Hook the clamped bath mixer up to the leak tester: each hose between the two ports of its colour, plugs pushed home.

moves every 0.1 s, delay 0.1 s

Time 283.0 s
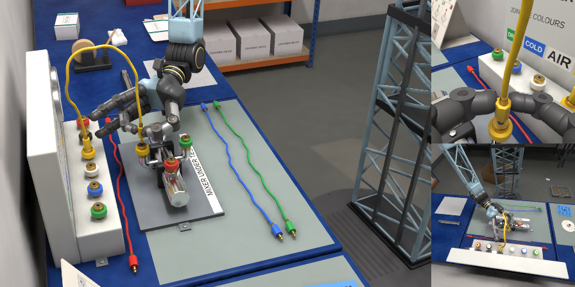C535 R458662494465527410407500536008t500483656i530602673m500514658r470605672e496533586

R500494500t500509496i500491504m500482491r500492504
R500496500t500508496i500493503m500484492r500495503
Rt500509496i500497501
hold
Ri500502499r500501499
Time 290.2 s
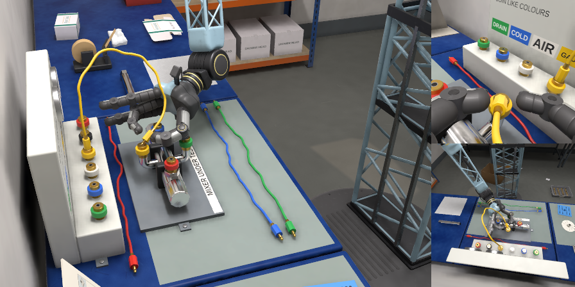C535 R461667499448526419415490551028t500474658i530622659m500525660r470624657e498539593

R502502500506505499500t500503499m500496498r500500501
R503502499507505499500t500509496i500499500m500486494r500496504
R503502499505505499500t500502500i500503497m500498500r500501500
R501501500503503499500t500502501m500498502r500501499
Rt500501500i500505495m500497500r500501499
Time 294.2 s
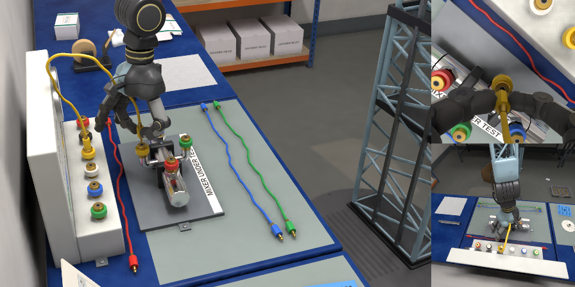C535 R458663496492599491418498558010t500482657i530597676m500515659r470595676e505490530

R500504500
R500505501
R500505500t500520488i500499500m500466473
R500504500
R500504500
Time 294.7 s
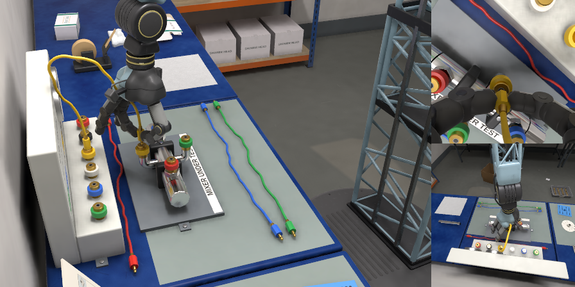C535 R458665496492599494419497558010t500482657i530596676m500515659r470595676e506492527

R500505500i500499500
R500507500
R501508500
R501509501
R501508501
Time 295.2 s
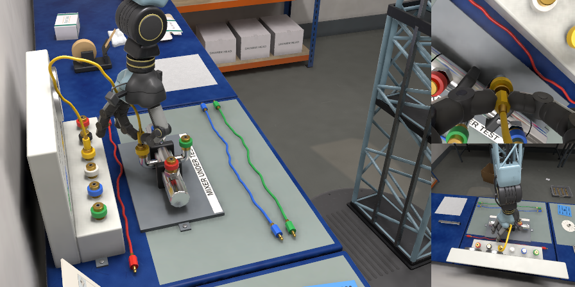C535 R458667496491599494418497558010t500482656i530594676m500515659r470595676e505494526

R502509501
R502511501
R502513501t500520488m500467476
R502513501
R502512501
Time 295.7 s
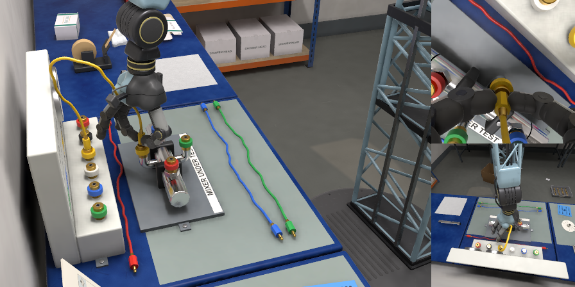C535 R458669496491599494419496558010t500482656i530594676m500515659r470595676e505495526

R503513501
R504513501
hold
hold
hold
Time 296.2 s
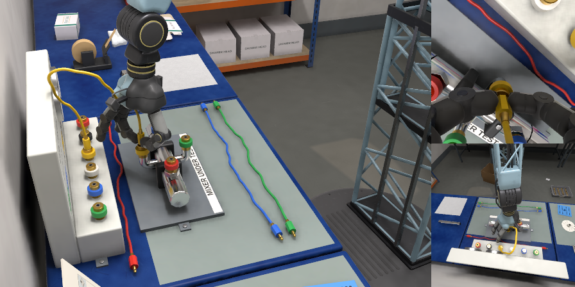C535 R457670496491599494419496558009t500483654i530594676m500515658r470595676e505496525

Rm500468480
hold
hold
R501504502
R500499501t500513494m500475486
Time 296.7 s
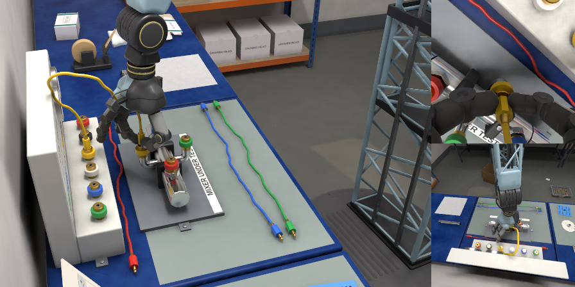C535 R458670495491599494419496558008t500484653i530595676m500514656r470595676e505496525

R500498501t500505498m500490496
Rt500500499m500499499
R500500501
Rt500500498m500499499
Rm500499499
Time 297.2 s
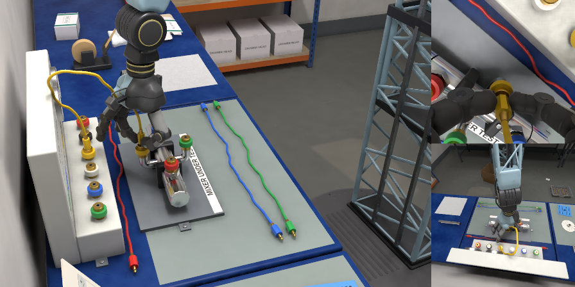C535 R458670496491599494418497558011t500481655i530595676m500516658r470595676e505496526

Rt500499499m500501499
Rt500499499
hold
R500500500t500500499m500500499
R500500500499500500500t500500499
R500498500497500501500
R500495500495499503500
R501493501490498506500m500499500
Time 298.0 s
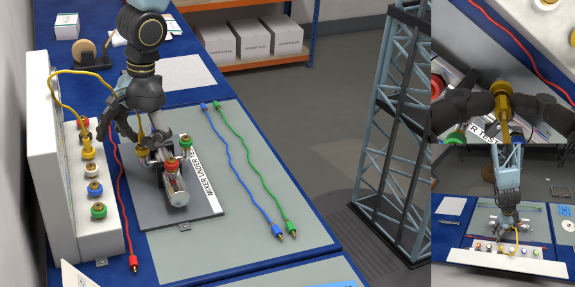C535 R457669496491599492419497558015t500479653i530595676m500517657r470595676e504495528

R501492501485498508500t500501499
R500492502482498510500
R500492501480498512500t500501500e488508565
R500493500478498512500e490515564
R501494499476497512500e491524566
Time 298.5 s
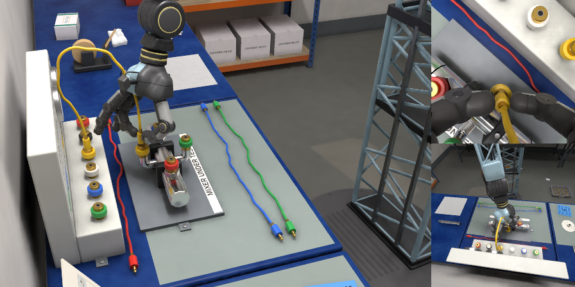C535 R457666496476592467417498555014t500479653i530595676m500517657r470595676e500494550

R501495500476497513500e492535573
R501496501476497514500e495545576
R500497501475497514500t500499502i500511494m500502501r500511494e499554573
R500498501475497513500t500498503i500517491m500504502r500517491
R500498501477498512500t500497504i500517490m500504503r500517490
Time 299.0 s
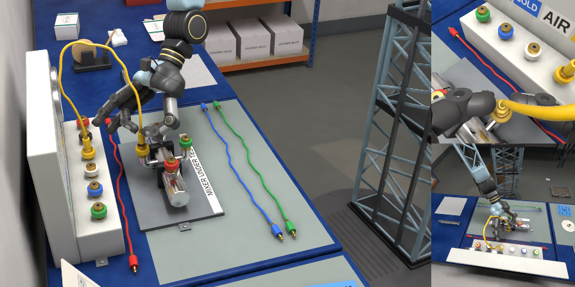C535 R457663495461564434414500551014t500480653i530597675m500517657r470597675e497512584

R501498501479498511500i500515490m500503502r500515490
R501499500482498510500t500498502i500513491r500513491
R501500500486498508500i500510493r500510492
R500501501492499504500i500506495r500506495
hold
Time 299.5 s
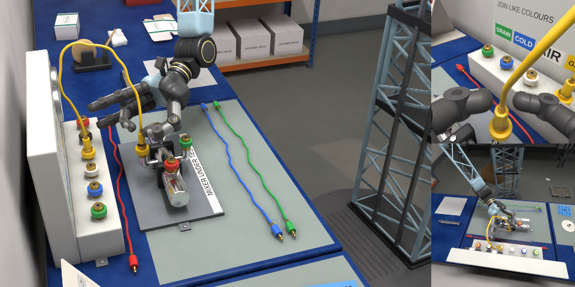C535 R457661494455529416412500547021t500477657i530623659m500521660r470622659e501538603

hold
R500500500499500501500
R500500500
R500500500500500500500
Rt500501500
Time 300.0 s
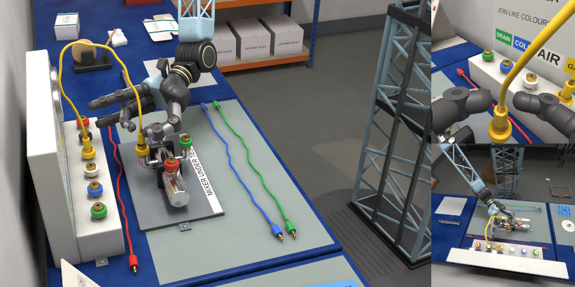C535 R457662494455527415412500547021t500476658i530624657m500521660r470624657e501539604

R501499500t500503499i500499500m500497499
R501499501t500501500i500500499m500500501
Rt500504501i500501499m500497501
Rt500504501m500496501
R501500500t500504500m500495500
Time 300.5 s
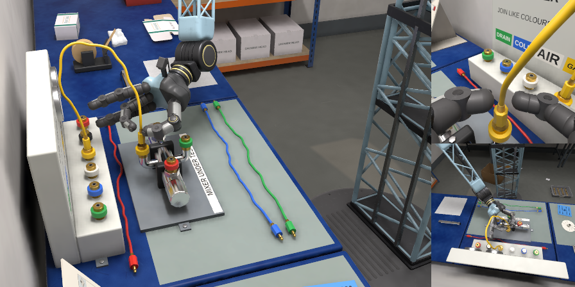C535 R458661495455528415412500547018t500478658i530624657m500520660r470624657e501538604

Rt500504500m500495500
Rt500504500m500495500
Rt500504500m500495500
Rt500504500m500495500
Rt500500499m500499499
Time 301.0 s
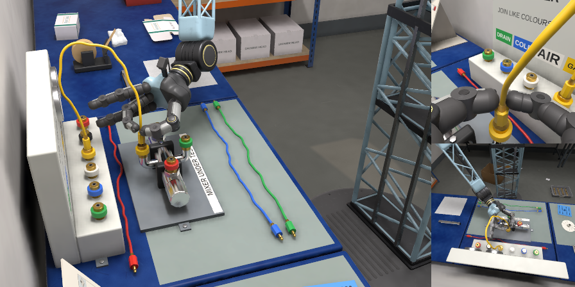C535 R458661495455528415412500547005t500484658i530625656m500512660r470624657e501538604

Rt500508495i500496503m500486492r500497503
Rt500517489i500493506m500473481r500493506
Rt500523484i500492506m500466472r500493506
Rt500522485i500492506m500467473r500492506
R500501500i500492506m500467474r500492506
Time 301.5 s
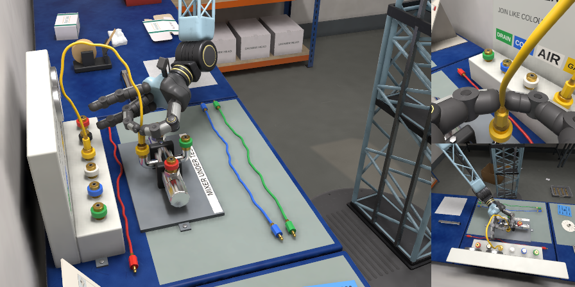C535 R458661495455528415412500547000t500486657i530617662m500510659r470618663e501539604

R500502501i500492505m500467475r500492506
R500504501i500492505r500492505
R500506501i500492505r500492505
R501508501i500493504r500493504
R501509501i500493504r500493504
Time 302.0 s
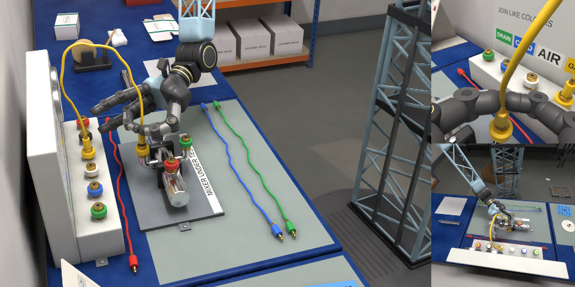C535 R458662494455527415412500547000t500487656i530607670m500510658r470607671e501539604

R501511501i500493504
R501513502t500520487i500494503r500496502
R501514502i500494503m500467476r500497501
R501515502r500497501
R501517503r500497501
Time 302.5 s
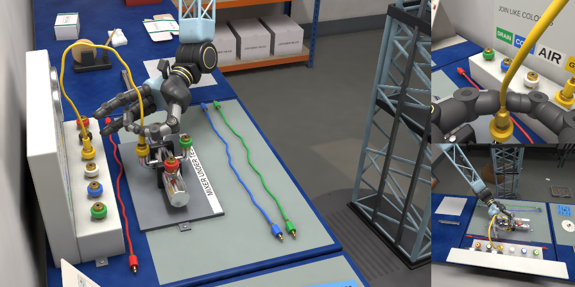C535 R458662494455528415412500547000t500487656i530597675m500510658r470599675e501540603

R501519503r500497501
R502519503
hold
hold
hold
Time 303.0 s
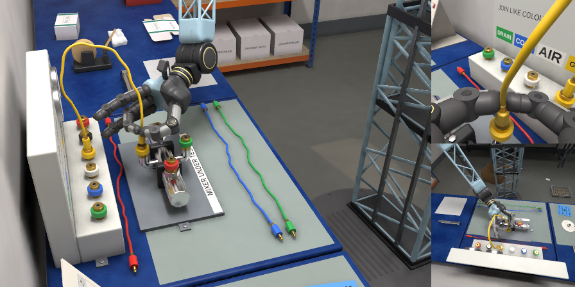C535 R458663494455528415412499547000t500487655i530595676m500510657r470595676e501540603

R501514502
R500509502
R500504501
R500499500t500520488m500468477
R500499501t500514492i500508496m500476485r500508496
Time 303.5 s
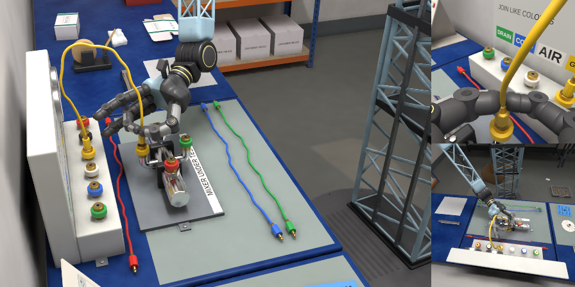C535 R458662494455529416412500547000t500487655i530595676m500510658r470595676e501538603

Rt500501498i500517491m500494496r500520489
Rt500493502i500525485m500508502r500522487
Rt500492502i500517489m500511502r500519487
Rt500492502i500513489m500511502r500513490
Rt500496501i500507494m500505501
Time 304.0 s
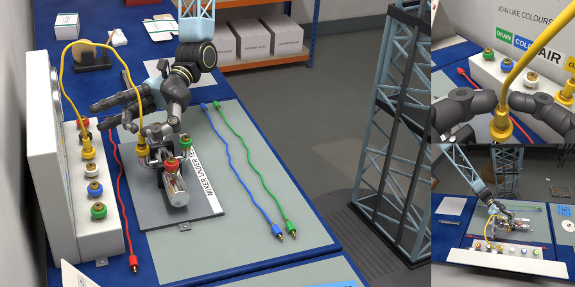C535 R458662494455528415412500547014t500480657i530619662m500518660r470620661e501539603

Rt500499500m500501500
R501500501t500503500m500498500
R502500503t500504500m500497499
R502500504t500509496i500497503m500489494r500497502
Rt500501500i500499500m500498500r500500499
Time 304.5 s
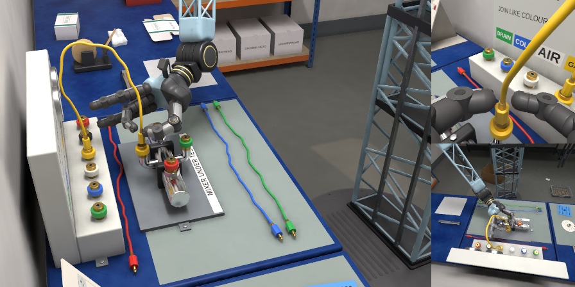C535 R458662495455528415412500547014t500481658i530625657m500518660r470624657e501539604

Rt500504498i500498501m500492497r500498502
Rt500510495i500495504m500485492r500494505
R501500500t500518489i500492506m500473482
Rt500520487i500492506m500471479r500492506
R500500500t500521487i500492506m500471479r500492506
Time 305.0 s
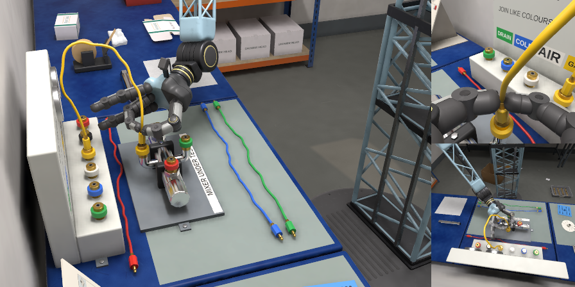C535 R459662495455528415412500547002t500485656i530617663m500510657r470617663e501539604

R499500500i500492505r500492505
R499500499t500521486i500492505m500470479r500492505
R499500499t500521486i500492505r500492505
Ri500492505r500492505
R499501500i500492504r500492505
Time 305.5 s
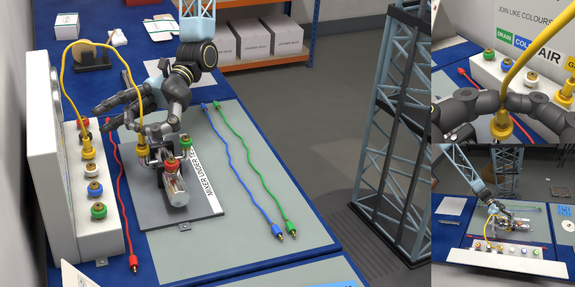C535 R458662495455528415412500547001t500486657i530605671m500510657r470605671e501539604

Ri500491504r500493504
hold
hold
R499501499
R498501499
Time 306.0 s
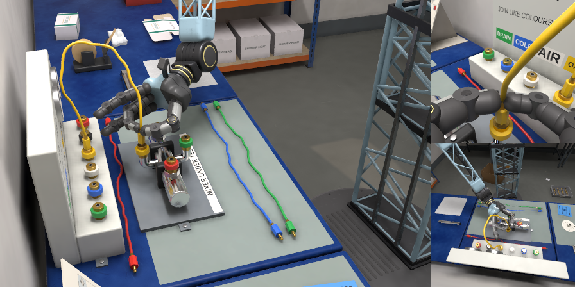C535 R458662495455528415412500547001t500486657i530595675m500510657r470597676e501539604

R498502499
R499503499
R500505500
R500506500
R500508501
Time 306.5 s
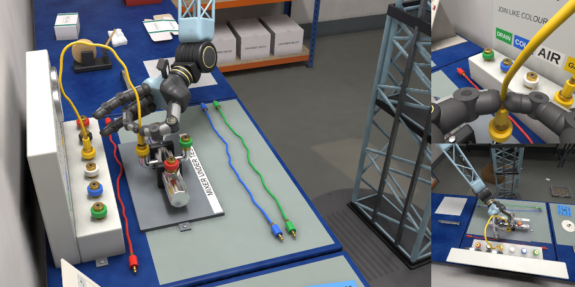C535 R458662494455528415412500547000t500486656i530595675m500510657r470597676e501539603

R500509501
R501511501
R501512501
R501513501
R501515501
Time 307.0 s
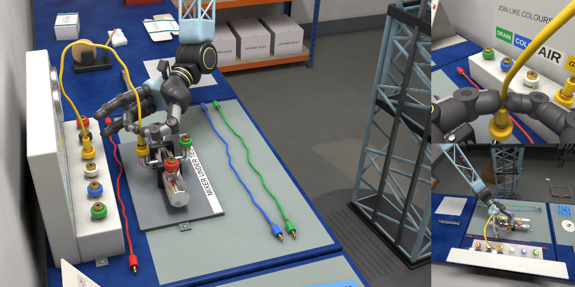C535 R458663495455528415412500547001t500486656i530595675m500510657r470597676e501540603

R500513500
R501514501
hold
hold
R501507500e502507504
R501501500
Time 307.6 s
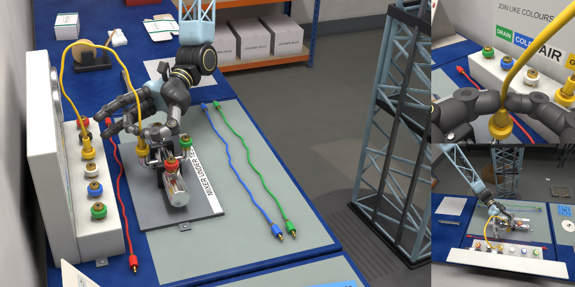C535 R458664495455528415412500547001t500486656i530595675m500510657r470597676e501541602

R500500500t500514491i500507497m500478486r500507496
Rt500501498i500515492m500496497r500519488
Rt500491502i500522487m500510503r500519488
Rt500490502i500517489m500512503r500516489
Rt500490502i500513491m500513504r500512490
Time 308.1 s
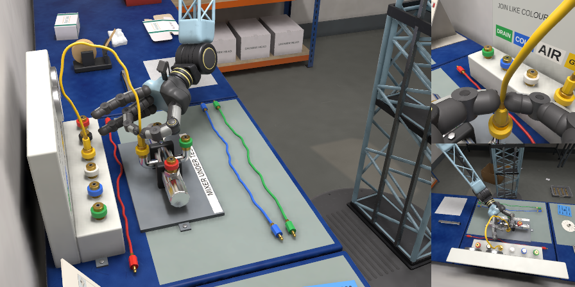C535 R458664495455528415412500547005t500484657i530609668m500512657r470613667e501540604

Rt500495500i500509493m500505501
Rt500499500
R502500502
R509495512501502500500t500498500i500501499m500502500
R516490522503505499500
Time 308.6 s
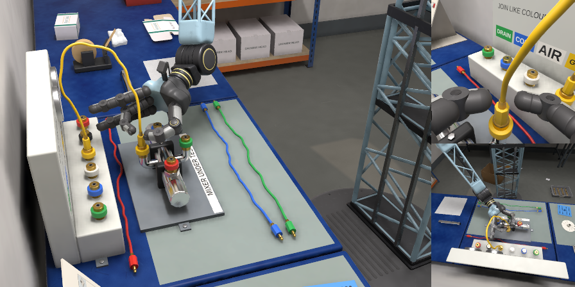C535 R458664495455528415412500547023t500476658i530624658m500523660r470624657e501541604

R519487520505510497500e509483527
R518488512507514496500i500502498
R516491502508515495500t500499500
R512493495509515494500
R509496491509515492500
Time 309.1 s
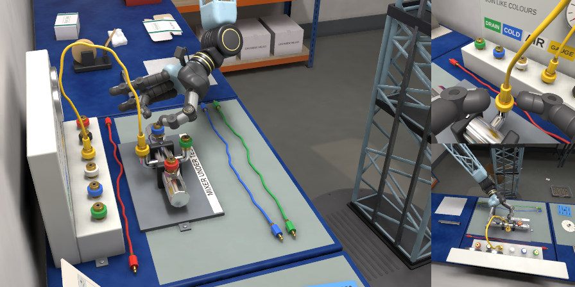C535 R466658503442538428422499563027t500474658i530623659m500525660r470625657e504532611

R507497490510515491500
R507497488510515491500
R506497486510515490500
R505498486509515488500
R504498485509515487500
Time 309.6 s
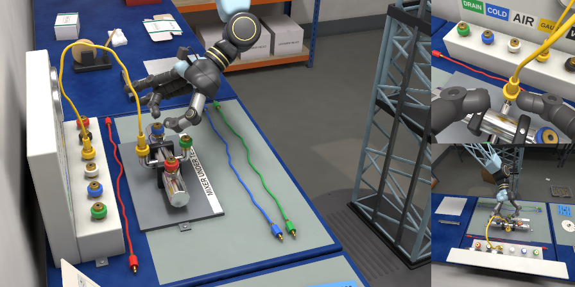C535 R470657498433558453441498581028t500474658i530623659m500525660r470625657e498520592

R503498483509515487500
R503498481508516486500
R502499481507516486500
R500499481506516486500
R500499480505515486500
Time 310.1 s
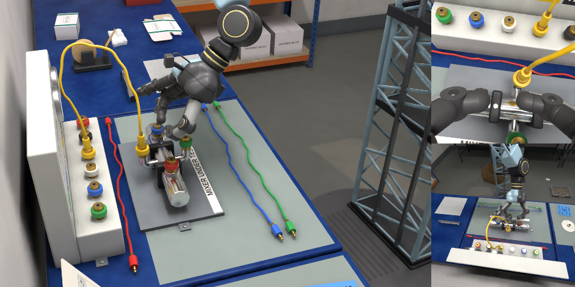C535 R472657491441578480466497594028t500474658i530623659m500525660r470625657e496507568

R499499478504516485500e504490468
R499500476503517485500e501502480
R498501475502518485500e500508481
R497502473501519486500e500510479
R496503469500521487500e499516480
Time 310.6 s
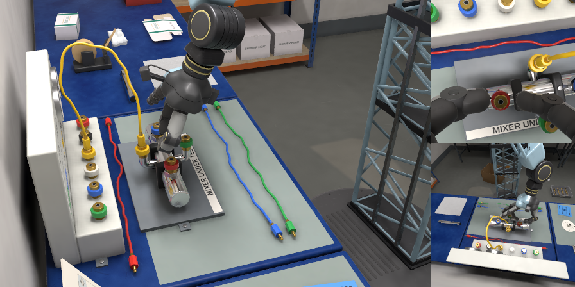C535 R472657480460592501495497600028t500474658i530623659m500525660r470625657e497504553

R496504468499522488500
R494504467498523490500
R493506466498523493500
R492508465498524495500
R492510464497524496500
